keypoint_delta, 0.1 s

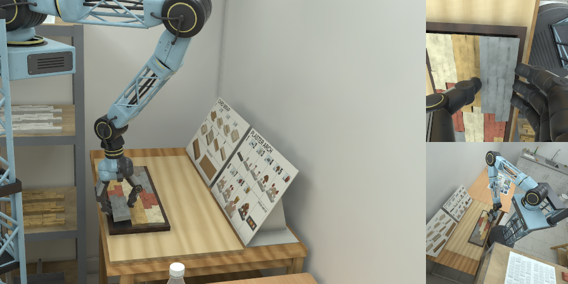R -256 792 1512, 10 99 4, -96 10 -27, 49, tips 0 -37 176, 30 35 178, 0 35 178, -30 35 178. Camera 870, 3 34 94, 100 -8 0

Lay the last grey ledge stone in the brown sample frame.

R500501500486502496515499504t500517496i500490498m500491498r500491498
